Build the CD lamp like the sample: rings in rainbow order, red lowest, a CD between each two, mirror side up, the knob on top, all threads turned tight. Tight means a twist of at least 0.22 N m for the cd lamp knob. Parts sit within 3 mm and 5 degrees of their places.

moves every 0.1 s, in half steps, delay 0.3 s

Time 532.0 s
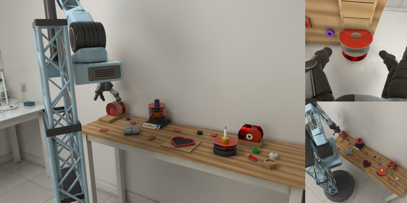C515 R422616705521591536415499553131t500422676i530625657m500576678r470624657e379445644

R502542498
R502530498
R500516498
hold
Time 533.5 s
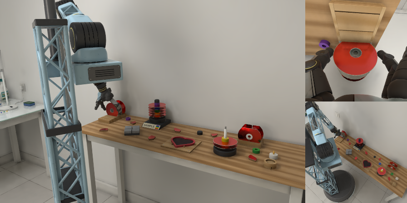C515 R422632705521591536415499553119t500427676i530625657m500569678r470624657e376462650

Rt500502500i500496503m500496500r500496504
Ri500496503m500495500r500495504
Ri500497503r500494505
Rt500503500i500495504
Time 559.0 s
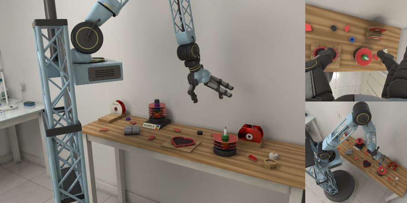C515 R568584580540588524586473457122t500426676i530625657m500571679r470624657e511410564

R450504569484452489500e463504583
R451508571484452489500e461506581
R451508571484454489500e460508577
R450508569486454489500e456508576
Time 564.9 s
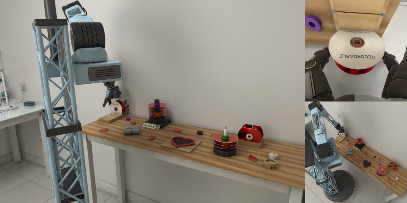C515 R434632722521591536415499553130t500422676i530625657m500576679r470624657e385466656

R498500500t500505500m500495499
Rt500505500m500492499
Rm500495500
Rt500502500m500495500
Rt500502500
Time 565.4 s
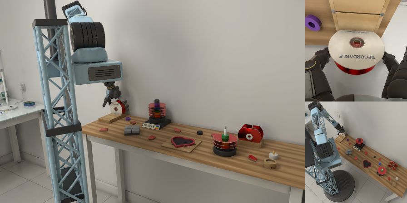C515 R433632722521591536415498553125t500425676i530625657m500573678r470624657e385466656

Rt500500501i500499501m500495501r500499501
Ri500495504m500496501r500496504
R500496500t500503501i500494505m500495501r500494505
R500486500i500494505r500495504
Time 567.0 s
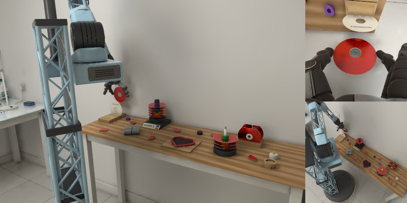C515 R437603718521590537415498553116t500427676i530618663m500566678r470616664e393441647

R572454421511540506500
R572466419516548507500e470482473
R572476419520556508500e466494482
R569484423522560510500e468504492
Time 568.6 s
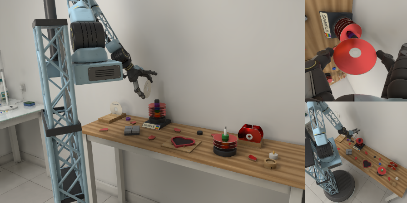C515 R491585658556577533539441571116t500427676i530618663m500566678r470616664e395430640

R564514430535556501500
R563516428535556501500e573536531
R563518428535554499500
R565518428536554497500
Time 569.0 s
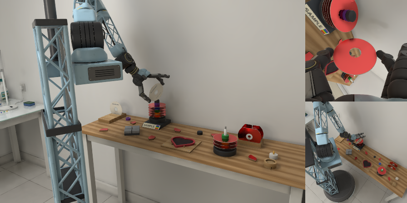C515 R504587643566571525564430532116t500427676i530618663m500566678r470616664e407435647

R565518428538554497500
R565518428540554496500
R565516428540552494500e600536511
R565518428539552492500e597540507
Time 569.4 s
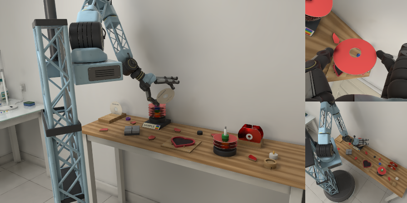C515 R518591628575565515567427486116t500427676i530618663m500566678r470616664e424442654

R565518428539552492500e600538501
R567518428541550490500e605538496
R567518428542550488500e606538489
R567520426542550486500e605538484
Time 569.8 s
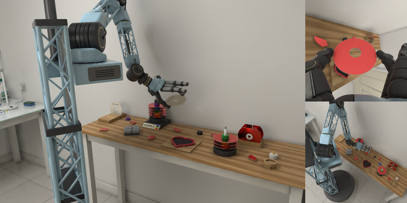C515 R530594614580559505553433447116t500427676i530618663m500566678r470616664e446450656

R567518428542548484500e605538475
R569520423541548482500e606540469
R572520423541546480500e603538466
R574522420537542481500e600538460
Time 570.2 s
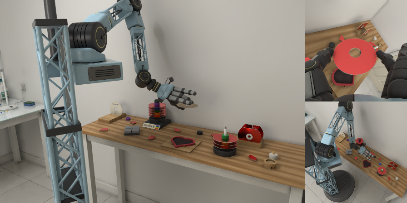C515 R545598597585552490517455413116t500427676i530618663m500566678r470616664e468457654

R576522418533538481500e599536454
R577524416528532484500e596538449
R577526416522524486500e590540448
R572528421517516491500e579540448
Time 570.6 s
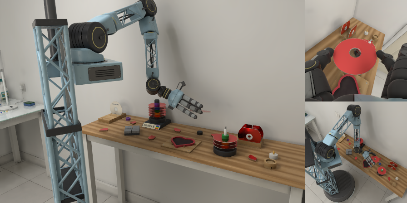C515 R561602580586545476482481403116t500427676i530618663m500566678r470616664e490465647

R565528428511510494500
R548522446
R530520464
R513512485500500500500
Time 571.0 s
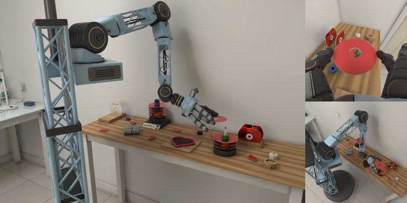C515 R576608563585541468466499406116t500427676i530618663m500566678r470616664e508474636

R503504495
hold
hold
hold
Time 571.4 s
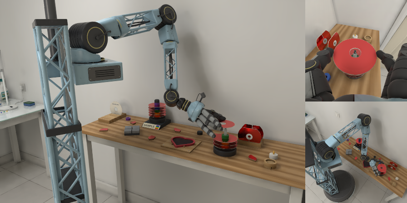C515 R582612557585541467464500407116t500427676i530618663m500566678r470616664e516479630

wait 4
R513504495
R525508491
R523514491
R511518496
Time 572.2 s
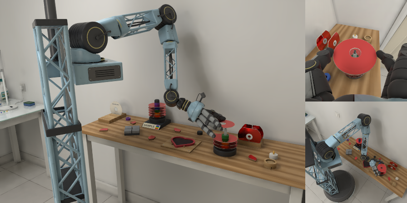C515 R582612557585541467464500407116t500427676i530618663m500566678r470616664e517479630

R504522499
R500524500e503524504
R500526498e501526506
R500526500e501530504
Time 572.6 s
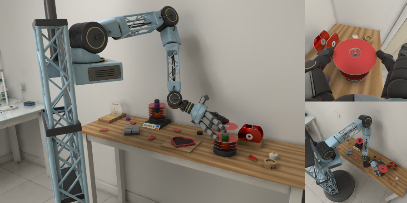C515 R586615555585541467464500407116t500427676i530618663m500566678r470616664e519482628

R500530500
R498534500
R500528500
R500522500
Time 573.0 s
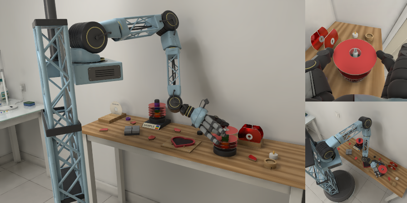C515 R586619555585541467464500407116t500427676i530618663m500566678r470616664e519487628

R500512498
hold
hold
hold
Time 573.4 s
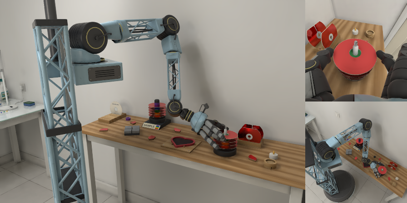C515 R586626555585541467464500407116t500427676i530618663m500566678r470616664e520493628

hold
Rt500501500i500501499m500498500
Rt500501500i500501500m500500501
Rt500499500m500501500
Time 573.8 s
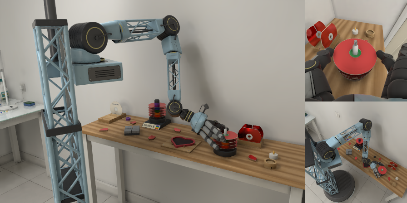C515 R586626555585541467464500407116t500427676i530618663m500566678r470616664e521493628

hold
Rt500498500m500501500
Rt500498500i500499501m500501500
Rt500495500i500500501m500505500r500501500
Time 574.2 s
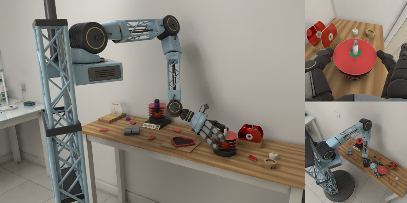C515 R586626555585541467464500407118t500426676i530618663m500568678r470616664e521493628

Rt500497500i500503497m500506500r500504497
Rt500499500i500505496r500506495
Rt500502500r500505496
R500488500r500508493
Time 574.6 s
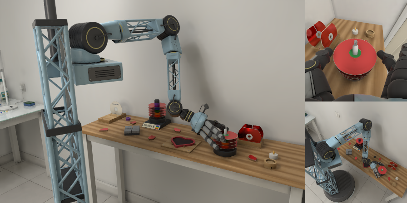C515 R586626555585541467464500407125t500423676i530619662m500571678r470618663e521493628

R500468500498500500500i500505496r500505496
R501452504487496509500r500502498e477456517
R500448512470488522500
R500456520455482531500t500504501m500497500
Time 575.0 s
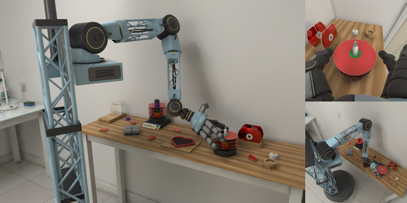C515 R586624555585541467464500407127t500424676i530621660m500574678r470624658e521493628

R499470525450480536500t500507501m500494500
R501484526450478538500t500510500m500491500e435480552
R501494528453474540500t500510500m500490500e435492552
R499500529455472539500m500489500e436506549
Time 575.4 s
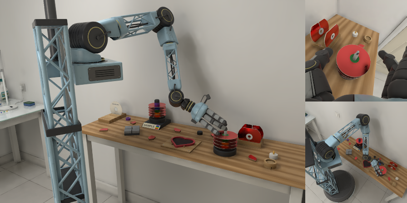C515 R586615558581546465476473407124t500425676i530624657m500573678r470624657e513482634

R499504529455472539500t500506500m500489500e443510542
R501508528457470539500t500506500m500489500e446512539
R501510528457468541500t500507500m500489500e455514531
R501510526459466541500t500508500m500488500e462512526
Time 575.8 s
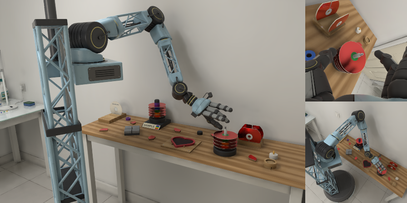C515 R586614563574556463506440420102t500435676i530624657m500560678r470624657e500480644

R501512524461464540500t500508500m500488500
R501514524465462539500t500508500m500495500
R501514526467460539500t500508500m500495500
R503512524467460539500t500509500m500496500
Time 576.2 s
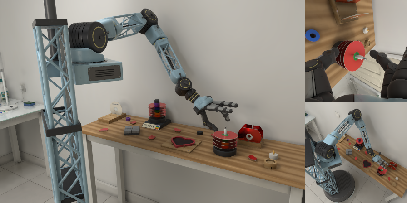C515 R586616568566564461537426444084t500441676i530625657m500548678r470624657e491482651

R503514524469458539500t500511500
R502516522471456540500t500502499m500496499
R502516522475454540500t500504499i500496503m500491498r500496504
R502516522477452539500t500502500i500500499m500500499r500500499
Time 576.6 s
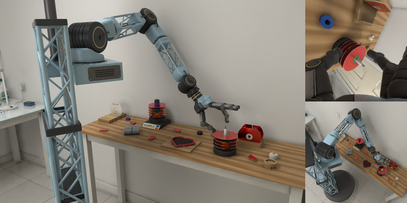C515 R586620574557572461573434483065t500452676i530625657m500540678r470624657e490482651

R500516522479450539500t500501500i500501499m500501500r500501499
R500516522479450539500t500503500m500504501
R502516522483450536500t500503500
R503518524485450536500
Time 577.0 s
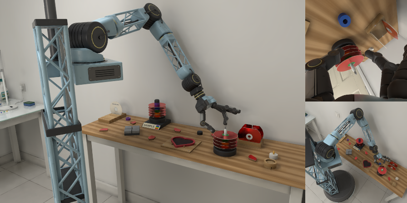C515 R586623579548580464588458522056t500456676i530623658m500535677r470622659e496476646

R503522524488450533500
R503524526491458528500
R501526528496472519500
R498520523498486511500
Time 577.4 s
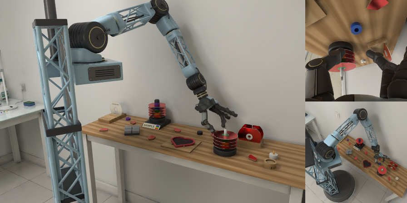C515 R586627584538587469580486558056t500459676i530624657m500538678r470625657e506468636

R498510513
hold
R500500498502500500500
hold
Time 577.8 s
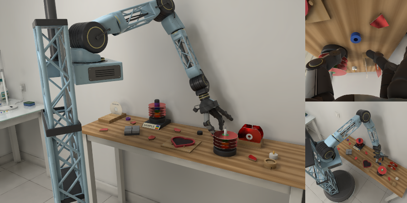C515 R586632589533590472569498572056t500459676i530624657m500538678r470625657e514466628

hold
R500518500t500503500m500497500
R500538498t500505500m500495500
R498550498t500505500
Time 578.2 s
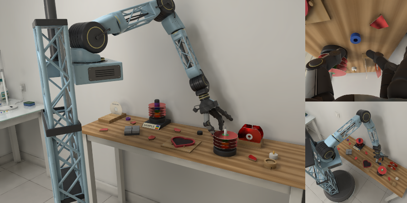C515 R586632589533590472569497572056t500459676i530624657m500538678r470625657e514466628

R500548500t500505500m500496500
R498540500i500499501m500496499r500498501
R500530500t500501500i500501500m500499500r500499500
R500516500t500502500i500500501m500498500
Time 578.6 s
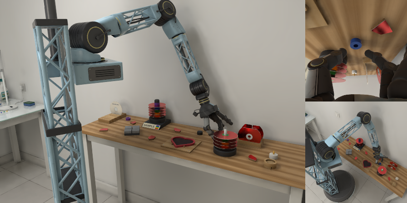C515 R586640589532590472569497572047t500463676i530624657m500534678r470625657e515472629

Rt500501500i500500499m500501501r500502499
Ri500500499r500501500
Ri500501499
Rt500501500m500498500
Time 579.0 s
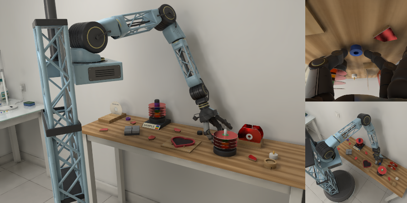C515 R586645589533590472569497572042t500465676i530624658m500531678r470624657e516479630

Rt500505500m500494500
hold
Rt500505500m500495500
Rt500505500m500495500
Rt500501500m500499500
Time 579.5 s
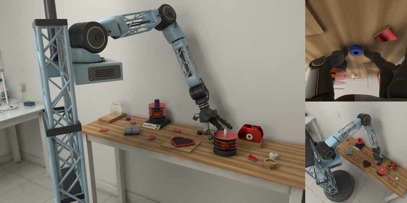C515 R586645589533590472569497572040t500467676i530625657m500530678r470625657e516479630

Rt500502499i500499502m500495498r500499501
Rt500505498i500495505m500490496r500495505
R500498500t500506498i500493506m500489496r500493506
R500480500t500504499i500491508m500495499r500491507
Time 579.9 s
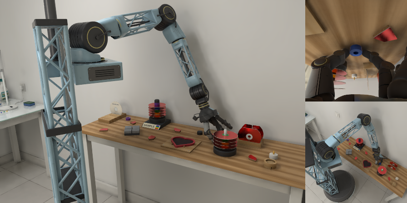C515 R586645589533590472569497572033t500470676i530625657m500526679r470625657e516479630

R500454498500498500500t500503499i500493505m500496499r500494505
R501424496500490500500i500494504r500499501
R502402491500480500500i500496503
R500392480500470500500i500495504
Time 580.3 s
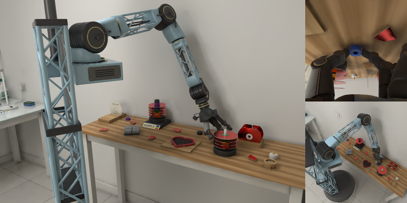C515 R586644589533590472569497572031t500470676i530618663m500525678r470616665e516478630

R500392469500464500500t500504499i500494504m500494498r500499500
R501398453500462500500t500505499i500497502m500492498r500498501
R502410436500462500500t500506499i500498501m500491498r500497502e495420452
R502430418500464500500i500496502m500490497r500492505e506444450
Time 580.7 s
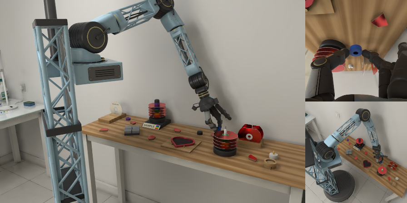C515 R586625587536590477559497581032t500470675i530612667m500525678r470614666e512460627

R504450405500464500500t500507498i500495503m500489497r500492505e521464449
R505470399500470500500i500494503r500493504e531484449
R506484405500478500500t500508498i500495503m500488497r500494503e536498454
R503502430498488500500i500496502r500495503e531512470
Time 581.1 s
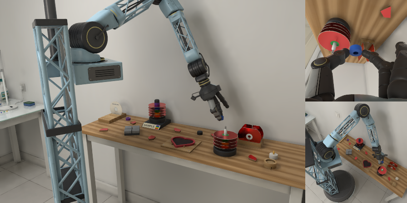C515 R586606575541590488534496594031t500471676i530607671m500525678r470610669e511443617

R503512461i500496502r500495502e522520488
R501512485e510518500
R501504496t500505499i500497501m500492498r500497501e503508504
Rt500503499i500500499m500495498r500501500e500502502
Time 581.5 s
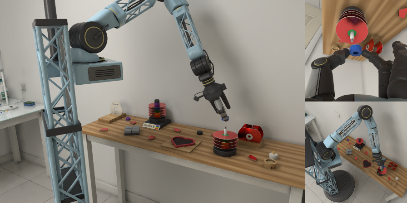C515 R587602557543590495518497598030t500471676i530600674m500525678r470601674e517442608

Ri500505497r500504498
R500502500i500507496r500506497
R500512500i500507496r500506496
R500524500
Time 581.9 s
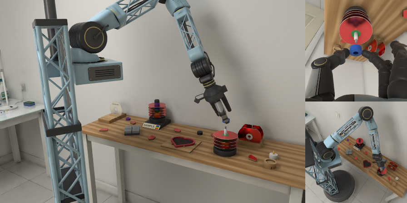C515 R587604555543590495518497598031t500471676i530597675m500525678r470598675e519444608

R500528502i500504498r500504498
R500526502
R498524500
R498524498
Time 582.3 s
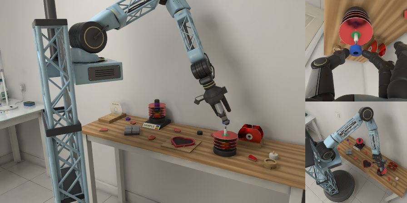C515 R587606555543590495518497598031t500471676i530604671m500525678r470604671e520447609

R500524500
R500526500
R500528500
R500532500e508534511
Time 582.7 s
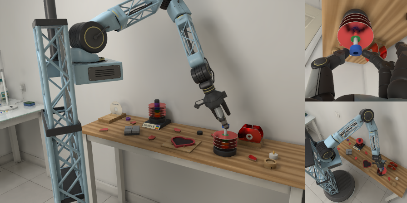C515 R587612555543590495518497598031t500471676i530607670m500525678r470607670e521452611

R500528500e506534511
R498522500e504526509
Re503514504
R500502500
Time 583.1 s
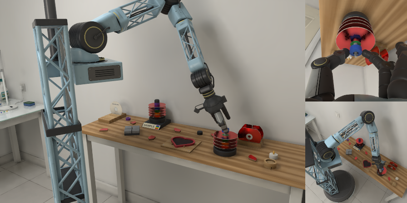C515 R587618555543590495518497598031t500471676i530607670m500525678r470607670e523459613

hold
hold
Rt500502500m500497500
Rt500500501m500499500
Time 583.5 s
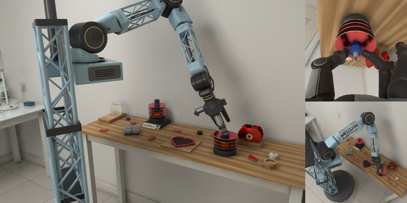C515 R587621555543590495518497598031t500471676i530607670m500525678r470607670e524462614

Rt500499500m500501500
R500500500
Rt500499499m500501499
Rt500498500m500501500
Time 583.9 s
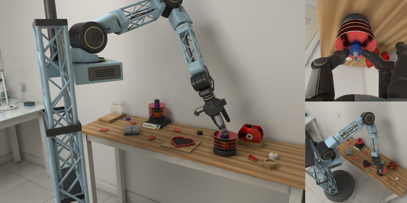C515 R587621555543590495518497598033t500470676i530607670m500526679r470607670e524462614

Rt500497500m500502500
Rt500498500i500506496m500503500r500506496
Rt500499500i500511492m500503500r500511492
Ri500513491r500513490
